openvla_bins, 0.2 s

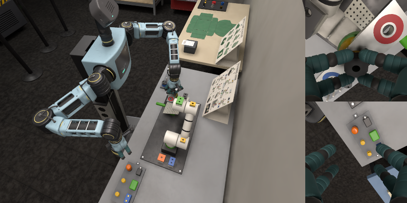R -154 242 860, 6 60 80, 61 61 -50, 58, tips 18 -37 131, 19 37 131, -19 37 131, -19 -37 131. L 148 -65 1220, 6 60 79, -93 31 -17, 5, tips 19 11 108, 19 -11 108, -19 -10 108, -19 9 108. Base. Camera 1896, -6 -60 -80

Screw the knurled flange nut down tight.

128 128 128 128 128 128 133 128 128 128 128 128 128 128 128 128 128 128 128 128 128 128 133 179 195 0 128 128 128 128 128 128 128 128 128 128 128 128 128 128 128
